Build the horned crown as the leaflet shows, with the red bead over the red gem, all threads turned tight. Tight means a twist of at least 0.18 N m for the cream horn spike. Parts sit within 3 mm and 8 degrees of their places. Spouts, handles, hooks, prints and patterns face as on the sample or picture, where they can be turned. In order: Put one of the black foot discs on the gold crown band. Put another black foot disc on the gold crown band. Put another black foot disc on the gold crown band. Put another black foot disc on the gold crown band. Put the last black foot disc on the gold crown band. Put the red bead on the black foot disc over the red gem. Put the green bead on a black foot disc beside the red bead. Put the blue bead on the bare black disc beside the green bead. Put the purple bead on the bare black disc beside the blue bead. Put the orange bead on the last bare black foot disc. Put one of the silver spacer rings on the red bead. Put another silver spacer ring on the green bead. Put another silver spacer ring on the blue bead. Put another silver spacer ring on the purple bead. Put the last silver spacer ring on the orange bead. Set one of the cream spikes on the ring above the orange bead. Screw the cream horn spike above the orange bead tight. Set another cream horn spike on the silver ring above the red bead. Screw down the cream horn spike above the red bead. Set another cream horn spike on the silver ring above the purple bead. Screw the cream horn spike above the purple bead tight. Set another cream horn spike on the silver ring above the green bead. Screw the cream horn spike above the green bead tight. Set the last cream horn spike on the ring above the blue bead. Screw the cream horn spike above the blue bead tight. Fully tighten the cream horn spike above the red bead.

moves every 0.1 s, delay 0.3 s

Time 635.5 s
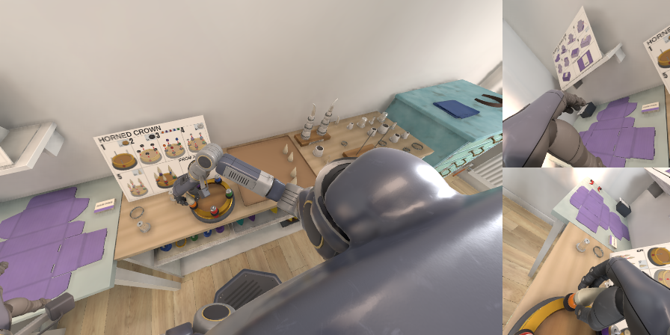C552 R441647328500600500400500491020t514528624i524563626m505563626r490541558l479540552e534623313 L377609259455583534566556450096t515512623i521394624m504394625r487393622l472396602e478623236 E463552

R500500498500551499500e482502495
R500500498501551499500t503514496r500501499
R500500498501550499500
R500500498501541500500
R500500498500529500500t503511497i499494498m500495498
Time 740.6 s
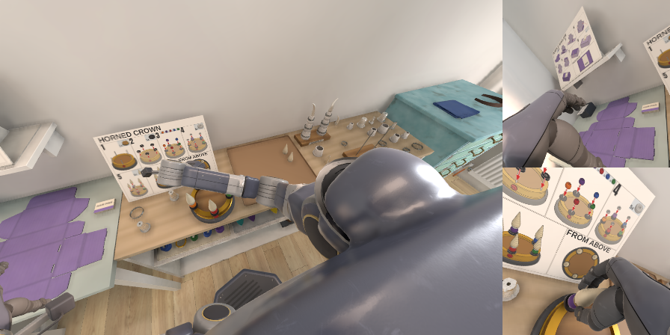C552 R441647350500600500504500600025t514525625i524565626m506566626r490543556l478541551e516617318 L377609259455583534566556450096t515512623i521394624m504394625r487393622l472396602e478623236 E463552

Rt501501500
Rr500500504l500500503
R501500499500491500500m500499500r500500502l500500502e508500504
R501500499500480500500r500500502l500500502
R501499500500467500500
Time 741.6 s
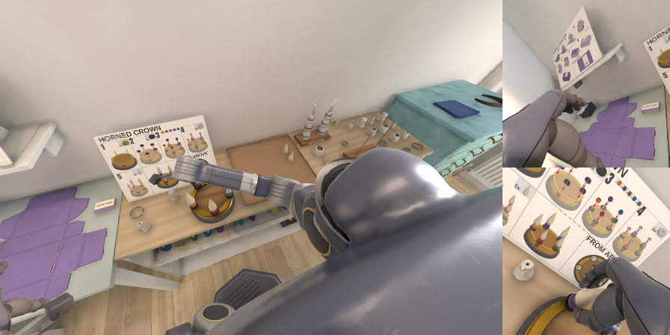C552 R441647350501600500458501591031t515524625i524570626m506569626r490541565l478539559e527618319 L377609259455583534566556450096t515512623i521394624m504394625r487393622l472396602e478624236 E463552

R501499500499450500500
R500499500499450500500
R500499500500450501500
R500498499500449501500
R500498499500449500500
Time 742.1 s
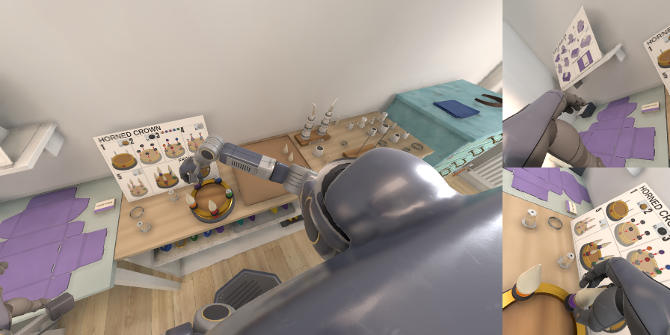C552 R441647350501600500401501517031t515524625i524570626m506569626r490541565l478539559e539611326 L377609259455583534566556450096t515512623i521394624m504394625r487393622l472396602e478623236 E463552

R499499499499449500500
R499499498499448501500
R499499498500449501500t500502500i499497500m500498500
R500499499501457500500t500506500i499494500m500494500
R501499499501467500500i500494500
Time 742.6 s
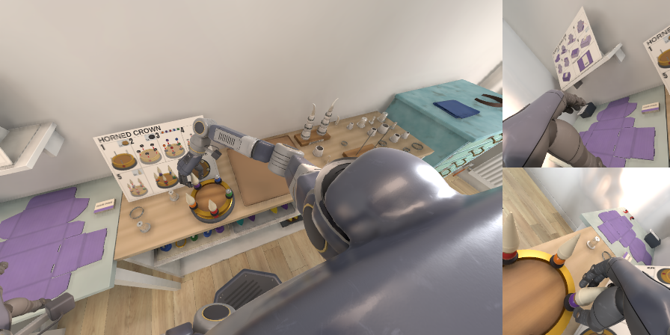C552 R441647350501600500429501429031t515524625i524570626m506569626r490541565l478539559e524598336 L377609259455583534566556450096t515512623i521394624m504394625r487393622l472396602e478623236 E463552

R502499499500480500500t500502500i500494500m500494500
Rt500500499i500499500m500494500
Rm500497499
Rt500508499i499495499
Rt500513498i499492498m500497498r500500497l501500498
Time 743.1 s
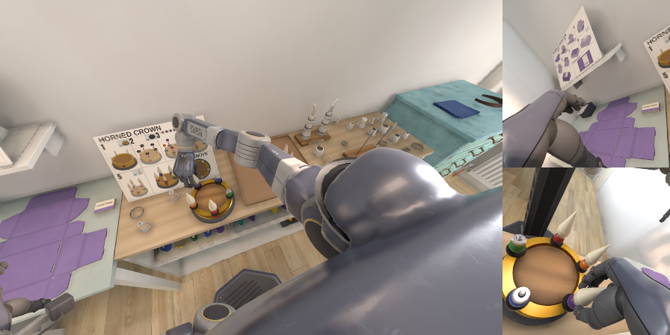C552 R441647350500600500492500400023t516527625i524565626m506563626r490541565l478539559e500585334 L377609259455583534566556450096t515512623i521394624m504394625r487393622l472396602e479623236 E463552

Rt500511498i499493498
R501500499500503500500t501512497i499493498m500495498r500500497l501500497
R501500499500513500500r500500497e516505507
R501500499500525500500l501500498
R501500499500538500500t501513497i499492498m499494498r500500497l500500498
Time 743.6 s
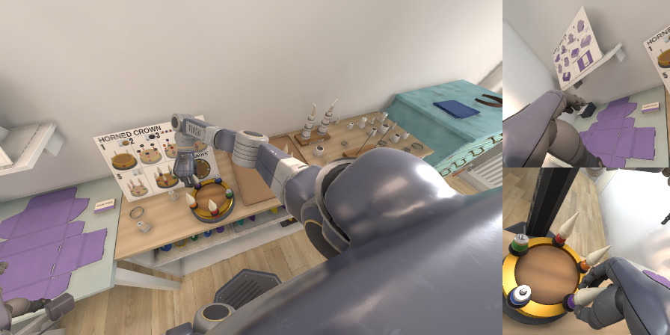C552 R441647350500600500492500400020t515528625i524564626m506562626r490541563l479539557e499585334 L377609259455583534566556450096t515512623i521394624m504394625r487393622l472396602e479623236 E463552

R501500499500547500500t502514496m499494497l500500498
R501500499500551500500t502515496i499491497m500493497r500501497l500500498e555530496
R501499499500551500500l500501498
R501499499500551500500t503515496r500501498l500501498
R501500499501551500500t504515496r499501498
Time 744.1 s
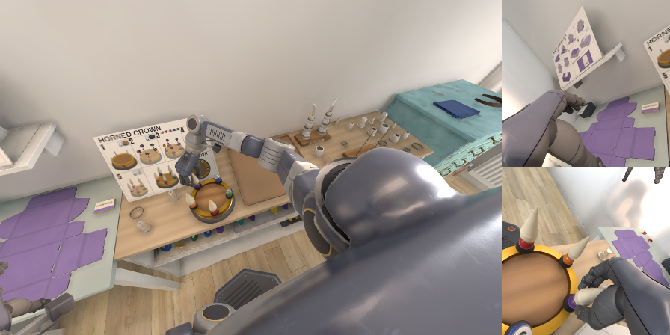C552 R441647350501600500434500425020t514528624i524563626m506562625r490541559l479540554e519595336 L377609259455583534566556450096t515512623i521394624m504394625r487393622l472396602e478623236 E463552

R501500498501550500500
R500499498500549500500m499493497r499501499l500501499
R500499498500549500500
R500500498501549500500
R500500498501550499500e480513486
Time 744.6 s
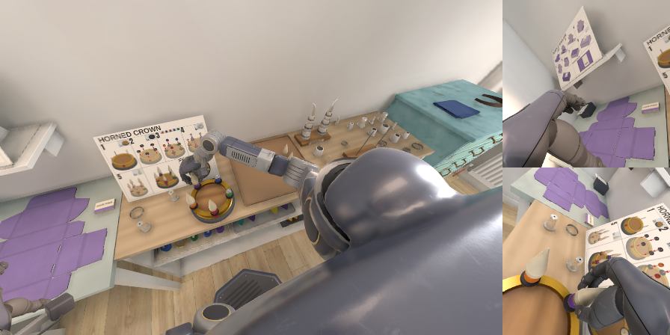C552 R441647350500600500401501510019t514528624i525563626m507563625r490542556l478541552e539609328 L377609259455583534566556450096t515512623i521394624m504394625r487393622l472396602e478623236 E463552

R500499498500551499500t505515496
R499499498500552499500
R499499498501550499500e458497498
R499499498501541499500
R499499498501530499500t504512497i498494498m500495498
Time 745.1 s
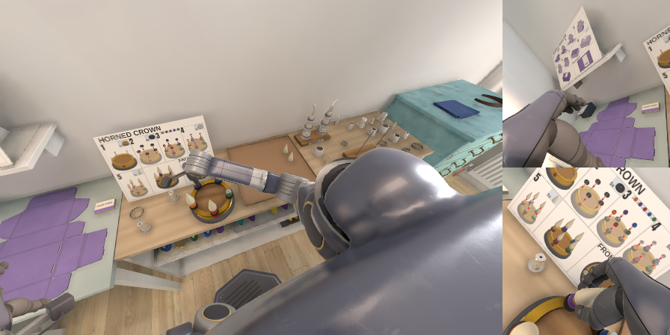C552 R441647350500600499450501586019t514528624i525563626m506562625r489542556l478541551e532617320 L377609259455583534566556450096t515512623i521394624m504394625r487393622l472396602e479623236 E463552

R499499498501516499500t501504499i499498499m500498499
Rt500499500i500501500m500501500
Rt500498500i501502500m500502500
Rt501497500i500503500m500503500
Rt501496500i500504500m500504500
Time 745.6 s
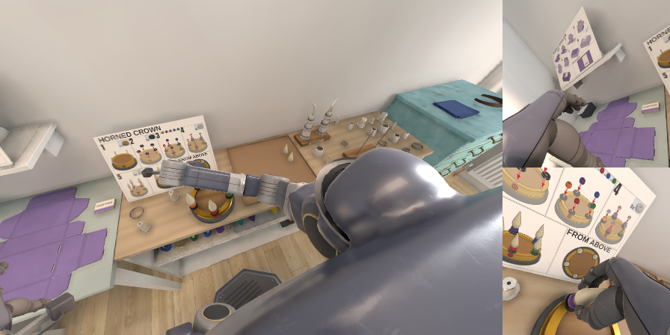C552 R441647350499600500504500600021t514528624i524564625m506563625r489542556l478541551e517616319 L377609259455583534566556450096t515512623i521394624m504394625r487393622l472396602e479623236 E463552

Rt501497500i500505500m500505500r500500503l500499501
Rt501499500i499503500r500499504l501498505
Rm500502500r500498507l500499504
Rr500500504l500499503
R501499499500499500500r500501503l500500502
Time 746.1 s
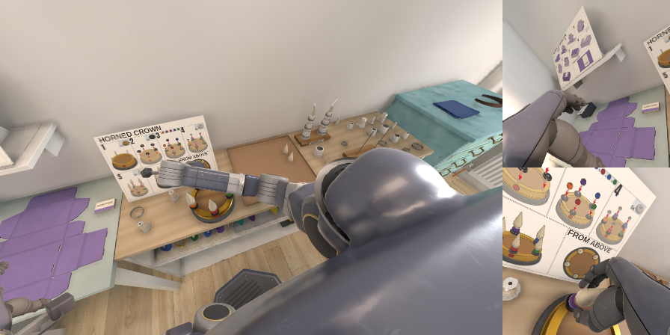C552 R441647350500600500503500600031t514523624i525569626m506569625r490542558l478541552e517616319 L377609259455583534566556450096t515512623i521394624m504394625r487393622l472396602e479623236 E463552

R501499499500490500500r500500502
R501500500500478500500r500500502l501500502
R501500500500464500500e532503505
R501499499500454500500r500499501l501500502
R501499499500450500500r500499501
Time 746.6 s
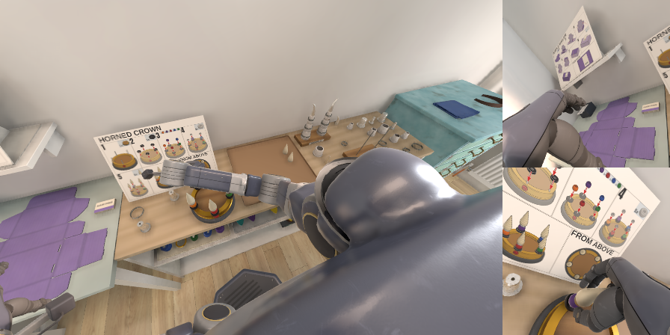C552 R441647350500600500492500600032t515523624i524570626m506570626r490541564l478540557e518616319 L377609259455583534566556450096t515512623i521394624m504394625r487393622l472396602e479623236 E463552

R500499499500449501500e532493509
R500499500500449501500r500500501
R501499500500450501500
R501499500500451501500
R500499500499452500500
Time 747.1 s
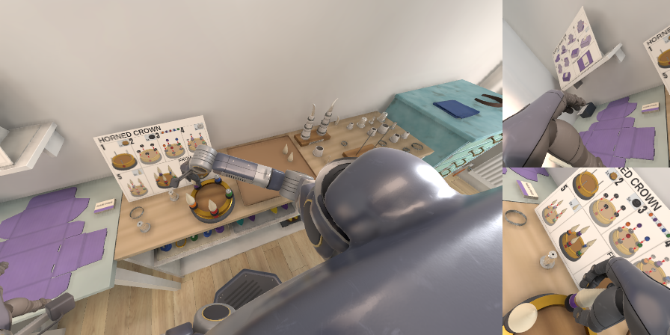C552 R441647350501600500418501558032t515523624i524570626m506570626r490541565l479540559e536616322 L377609259455583534566556450096t515512623i521394624m504394625r487393622l472396602e478623236 E463552

R500498500499451500500
R500498499500449501500
R499499499500448501500
R499499499500448500500
R500498498500449500500
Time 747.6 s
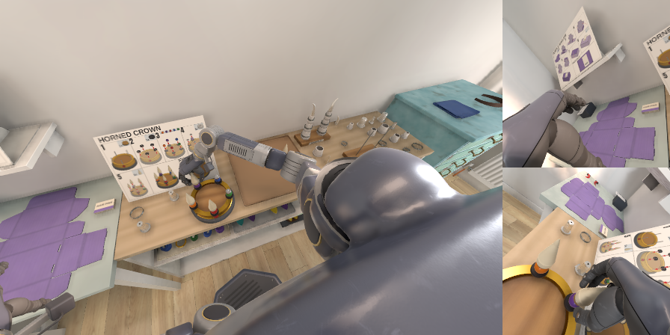C552 R441647350501600500405501469032t515523624i524570626m506570626r490541566l479540559e537605332 L377609259455583534566556450096t515512623i521394624m504394625r487393622l472396602e478623236 E463552

R500498498500450501500t500503500i500497500m500497500
R500499499500457501500t500506500i500494500m500495500
R500500499500468500500m500495500
R501500499500482499500t500500499i500494500m500494500
Rt500499500i500499500m500495500
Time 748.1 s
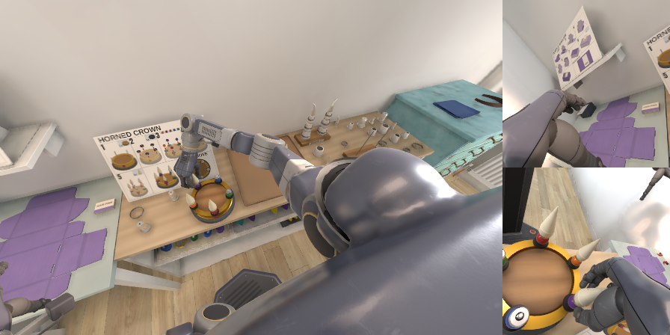C552 R441647350500600500470500404029t515525625i524568626m506569626r490541566l479540559e512591337 L377609259455583534566556450096t515512623i521394624m504394625r487393622l472396602e479623236 E463552

R502500499501499500500m500494500
Rm500494500
Rt500503499i500497499m500499499
R502500500500501500500t500508498i499494499m500497498r500500499
R502500500500509500500t501513497i499492498m500495497r500500497l500500497e512502506
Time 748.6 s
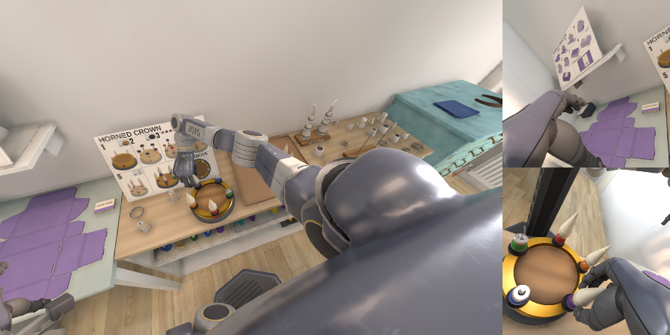C552 R441647350500600500493500400023t515525625i524565626m506561626r490541566l479540559e499585334 L377609259455583534566556450096t515512623i521394624m504394625r487393622l472396602e479623236 E463552

R502499500500520500500t501515497i499491498m500493497
R502499500500533500500r500500497l501500497
R502500500500545500500t503514497m500492497r500500497l501501498
R502500500500551500500l501501498
R502499499500552500500t505514496r500500497l500500498e553527494
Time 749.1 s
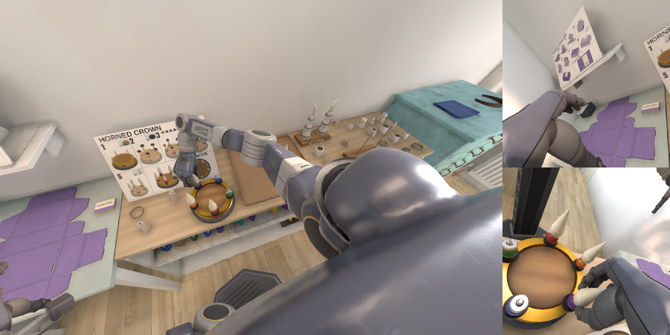C552 R441647350500600500473500404019t513527624i524563626m506561625r490541563l478540557e506587336 L377609259455583534566556450096t515512623i521394624m504394625r487393622l472396602e479623236 E463552

R502499499500552500500m499492496l500500498
R502500499500552500500r500501497l500500498
R501499498500550501500
R501499497500548501500t504513497r500501498l500501498
R501499497500548500500
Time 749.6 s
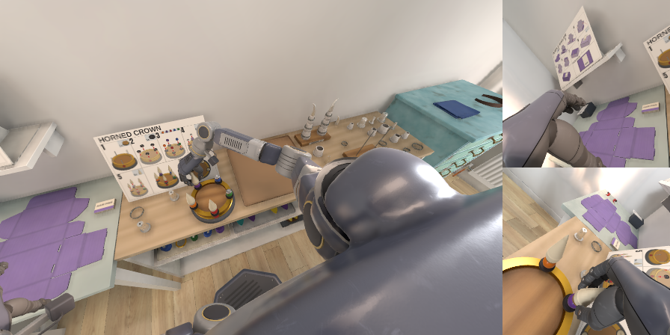C552 R441647350501600500406501465019t514528624i524563626m506561625r490540559l479540553e533601334 L377609259455583534566556450096t515512623i521394624m504394625r487393622l472396602e479623236 E463552

R500499497500547500500
R500499497500548500500t505513497i498491497r500501499e486515487
R500499497500550500500
R499499497501551500500
R499499497501552500500e459502494
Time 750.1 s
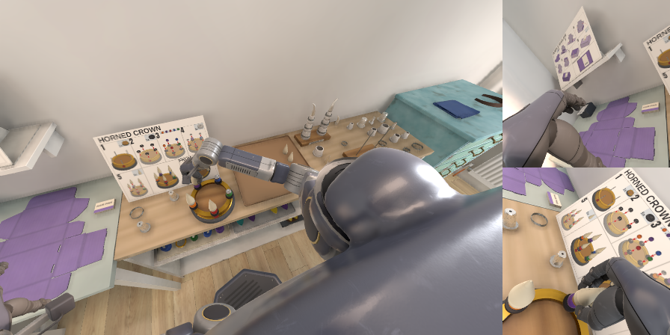C552 R441647351500600499415501552019t514528624i524563626m506561625r490542557l478541551e540612325 L377609259455583534566556450096t515512623i521394624m504394625r487393622l472396602e479623236 E463552

R499499497501547500500
R498499497501537500500
R498499497500524500500t502508498i499495499m500496499
R498498497500511500500t500501500i500499500m500499500
Rt500499500i500501500m500501500
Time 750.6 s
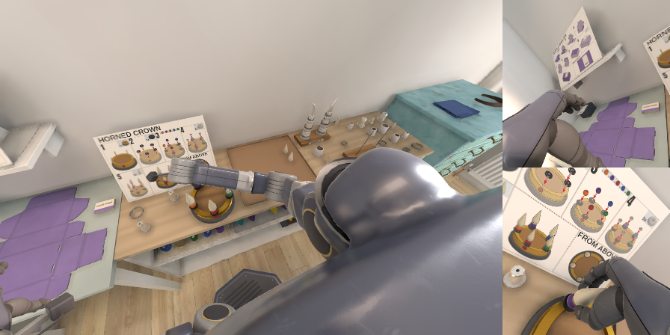C552 R441647351500600500488500599019t515527624i524563626m506561625r490542556l478541551e523615321 L377609259455583534566556450096t515512623i521394624m504394625r487393622l472396602e478623236 E463552

Rt501497500i500502500m500502499
R499499498500500500500t501496500i500504500m500503499
Rt501495500i500506500m500506500r500499502l500499501
Rt501499500i500504499m500506500l500499503
Rm501505500r500499506
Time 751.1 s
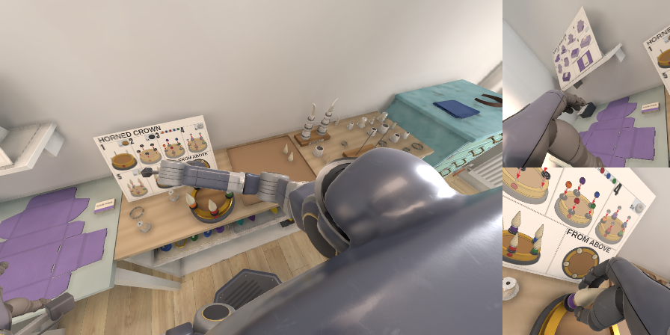C552 R441647350500600500503500600025t514525624i524566626m506564625r490542556l478541551e517615320 L377609259455583534566556450096t515512623i521394624m504394625r487393622l472396602e478623236 E463552

Rm501502500r500499504l501499505
Rt500501500
R500500499500495500500m500499500r500500502l500500503
R500500499500485500500r500500502l500500502e514501504
R501499500500473500500r500500502l500500502
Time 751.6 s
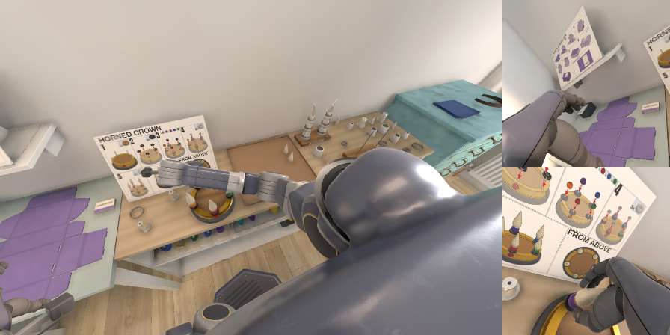C552 R441647350500600500503500600032t515523624i524570625m506571625r490541562l478540556e517614320 L377609259455583534566556450096t515512623i521394624m504394625r487393622l472396602e479623236 E463552

R501499500500460500500r500500502
R501499499500452501500r500500502e540500504
R501499499500449501500
R501499499500449501500
R500499499500450501500
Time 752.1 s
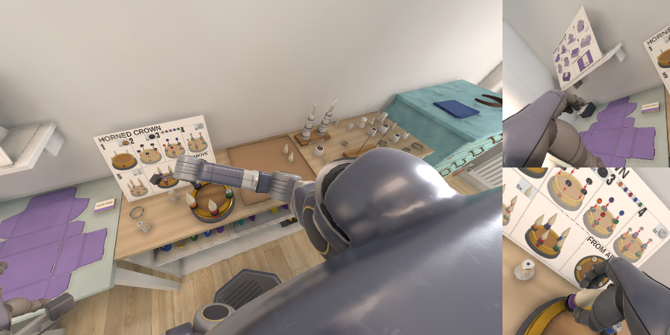C552 R441647350501600499456501590031t515524625i524570625m506570625r490541565l478540559e527616322 L377609259455583534566556450096t515512623i521394624m504394625r487393622l472396602e478624236 E463552

R500499500500451500500
R500499500500452500500
R500499500499453501500
R500499499499453501500
R500498499500451500500
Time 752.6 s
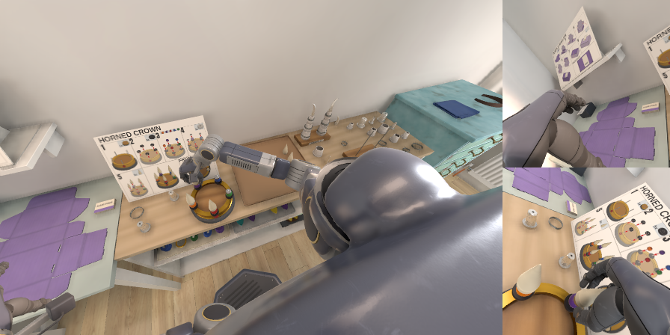C552 R441648350501600500401501517031t515524625i524570625m506570625r490541566l478540559e540610327 L377609259455583534566556450096t515512623i521394624m504394625r487393622l472396602e479623236 E463552

R500498499500450500500
R499499499500449501500e452472511
R499499498500448501500
R500499499500450500500t500505500i500497500m500496500
R500499498500460500500i500496500m500495500
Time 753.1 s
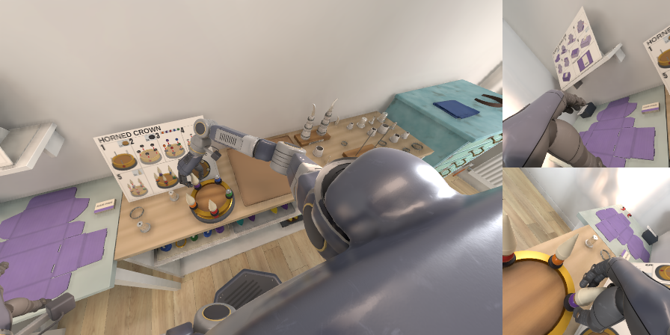C552 R441648350501600500426501432031t515524624i524570625m506570625r490541566l478540559e528599336 L377609259455583534566556450096t515512623i521394624m504394625r487393622l472396602e479623236 E463552

R501499498500471500500t500505500i500496500m500495500
R502499499500484500500t500500499i500496500m500495500
Ri500496500m500495500
Ri500496500m500495500
Rt500501500i500501500m500499500
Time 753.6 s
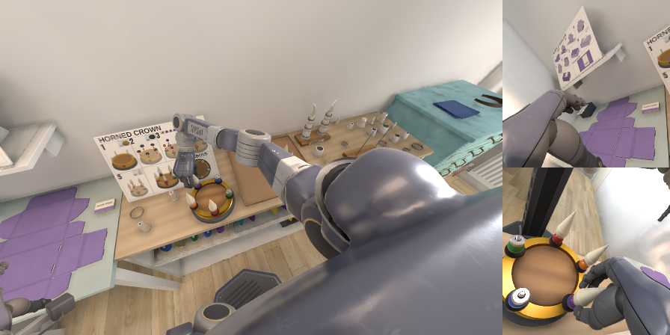C552 R441647350500600499491499400024t515526625i524566625m506565625r490541566l478540559e501585335 L377609259455583534566556450096t515512623i521394624m504394625r487393622l472396602e479623236 E463552

R501501500501502500500t500507499i499498499m500498498
R501501500501511500500t501515497i499495498m500495497r500500497l501500498
R502500500500523500500t502520494i499491497m499491496e531512511
R502500500500536500500r500500497l501500497
R502500499500546500500i499491498m499490496r500500497
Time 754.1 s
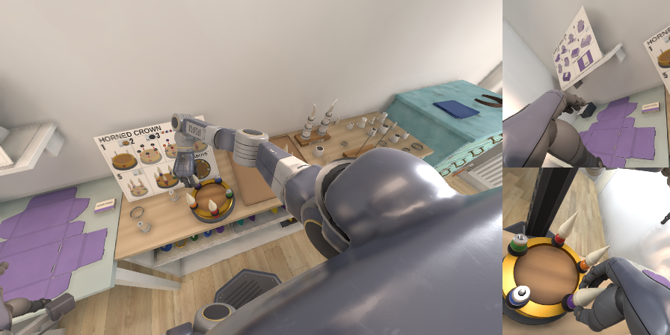C552 R441647350500600500490500400021t515527624i523564625m506562625r490541566l478540559e500584334 L377609259455583534566556450096t515512623i521394624m504394625r487393622l472396602e479623236 E463552

R502499499500551500500l500500498e557528499
R502499499500551500500t504518495r500500497l500500498
R501500498500550500500
R501500498500550500500i498490497r500500497l500501498e536519488
R501499498500548500500
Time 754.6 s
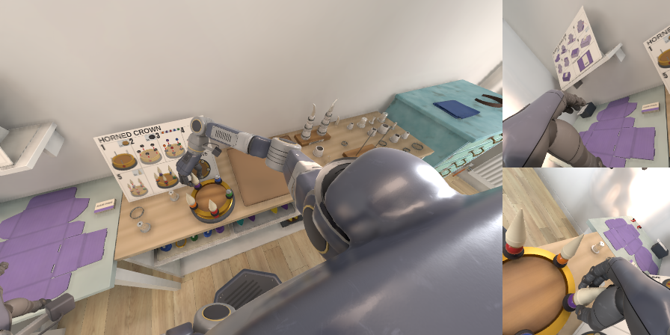C552 R441647350501600500424501436019t514529624i524564625m506562625r490540561l479540555e524596337 L377609259455583534566556450096t515512623i521394624m504394625r487393622l472396602e479623236 E463552

R501500497500546500500
R500500497501545500500r499501499l500501498
R500500497501546500500
R500500497500548500500
R499500497500550500500t505518495r500501499
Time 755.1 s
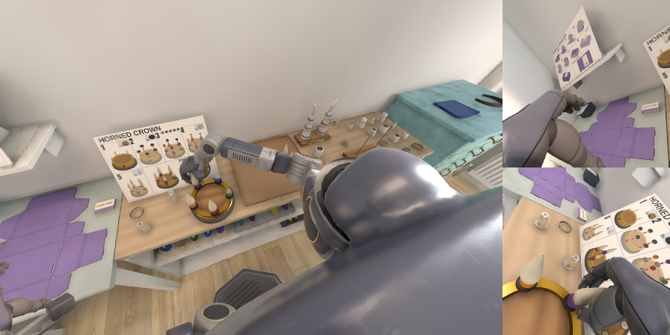C552 R441647350500600499402501520019t514528624i523563625m505562625r491540558l479541553e541606330 L377609259455583534566556450096t515512623i521394624m504394625r487393622l472396602e479623236 E463552

R499500497501551499500e465508492
R499499497501551499500
R499499497501547499500r500502499
R498499497501537500500e464496497
R498499498500524500500t502510497i499495498m500495498r500501500
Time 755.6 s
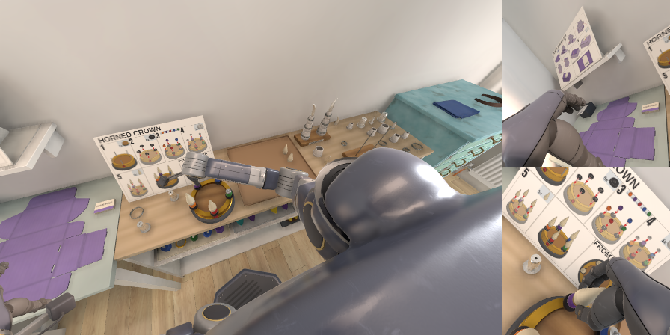C552 R441647351500600499457500590019t514528624i523563625m505561625r490542556l478541551e532614323 L377609259455583534566556450096t515512623i521394624m504394625r487393622l472396602e478623236 E463552

Rt500501500i500499500m500499500r500499500
R498499498500502499500t500499500i500501500m500501500
Rt501498500i500503500m500502500r500499500
Rt501497500i500504500m500503500
R499500498501500500500t501496500i500504500m500503500
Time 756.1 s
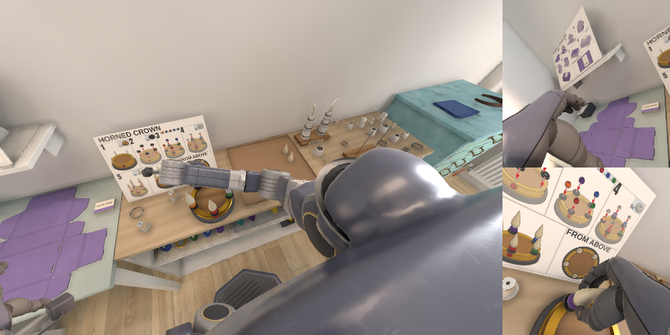C552 R441647351499600499503501600021t513527624i523564625m505562625r490543556l478541551e518613322 L377609259455583534566556450096t515512623i521394624m504394625r487393622l472396602e478623236 E463552

Rt500498500m500502499
R501499499
R501499499500495500500
R501499500500485500500
R501500500500472500500t501500500m500502501r500500503l500500503
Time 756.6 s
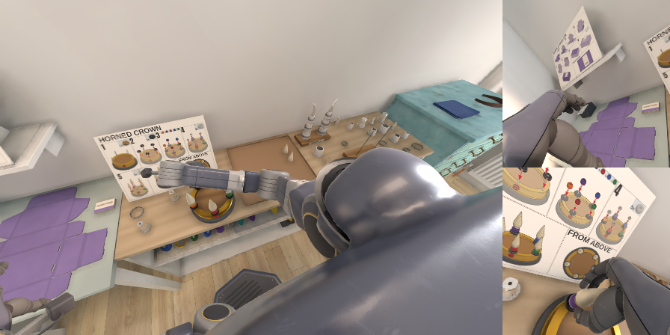C552 R441647350500600500504500600030t514523624i523569625m505567625r490542556l478541551e517613322 L377609259455583534566556450096t515512623i521394624m504394625r487393622l472396602e479623236 E463552

R501500500500460500500r500499504l500499503e536501506
R501500499500452500500t501501500m501502500r500499503l501497504
R501499499500449500500r500499505l501498504
R501499499500450500500l500500503e530488512
R500498499500452501500r500500504l500500503
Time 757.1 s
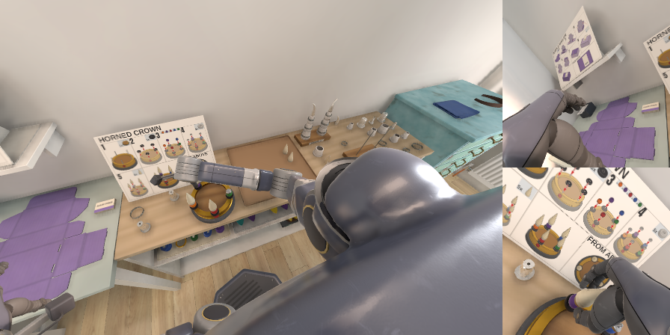C552 R441647350500600500456500590031t515523624i523569625m505569625r490541559l478541554e527614323 L377609259455583534566556450096t515512623i521394624m504394625r487393622l472396602e479623236 E463552

R500499500499453501500
R500499500499454501500i500501500r500500502l500500502
R500498500500455500500
R500498500500454500500
R500499499500452500500
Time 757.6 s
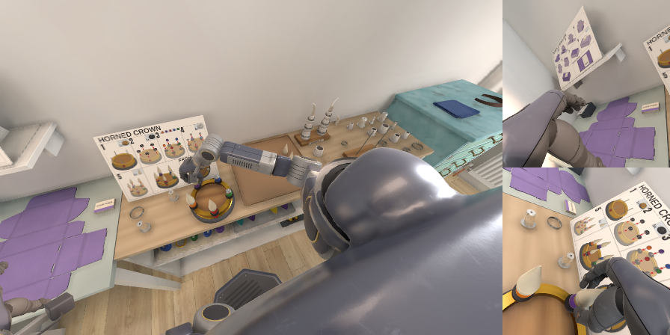C552 R441647350501600500402501519030t515524624i523569625m506569625r490541565l479539558e541607329 L377609259455583534566556450096t515512623i521394624m504394625r487393622l472396602e478624236 E463552

R500499499499450501500l501500500
R500499498499449501500
R499499498500449501500e445471505
R499499499501449500500t500502500i500498500m500498500
R500499499501457500500t500504500i500495500m500496500
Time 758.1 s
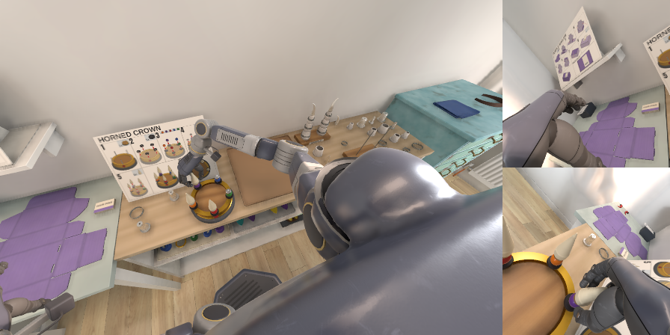C552 R441647350501600500424500435031t515524624i523570625m506569625r490541566l479539559e530598337 L377609259455583534566556450096t515512623i521394624m504394625r487393622l472396602e478623236 E463552

R501499498500468500500t500504500
R502499499500482500500t500499500i500495500m500496500
Ri500495500m500496500
Ri500495500m500496500
Ri500500499m500496500
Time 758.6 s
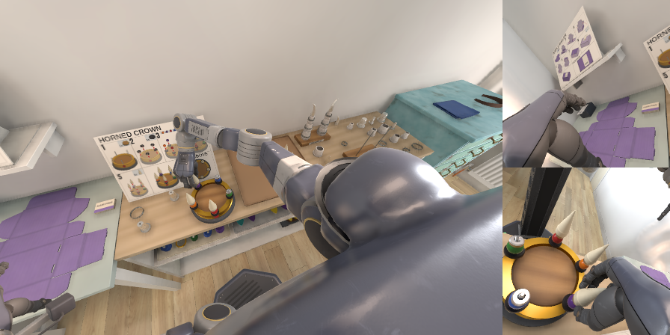C552 R441647350500600499491499400025t515526624i523566625m506566625r490541566l479539559e502585335 L377609259455583534566556450096t515512623i521394624m504394625r487393622l472396602e479623236 E463552

Rt500501500i500498499m500501500
R501501501501509500500t501508499i500495499m500498499
R501500500500521500500t501514497i499492498m500495498r500500497l500500497
R502500500500534500500t501516496i498490497m499493497e545518512
R502500500500546500500t503517495i498490497m499492497r500500497
